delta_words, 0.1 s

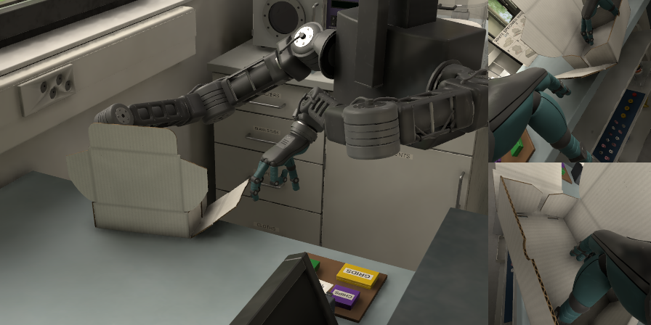R -260 844 1494, 0 100 -3, 46 -3 -89, 96, tips 15 -9 122, 21 106 124, 4 106 126, -12 106 122. L 66 785 1475, -4 99 -13, 85 11 52, 96, tips 16 13 123, 23 -102 126, 7 -106 126, -10 -40 66. Base. Camera 859, 0 43 90, 100 1 0

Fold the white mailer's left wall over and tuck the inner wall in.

R right 7 down 22 away 3 tipaway 2t506501500i500500500m498503501r500500500 L left 23 up 2 near 2 tipnear 2 cw 4 tipleft 3t500500500i500496499m500500500r500500500 B500500500
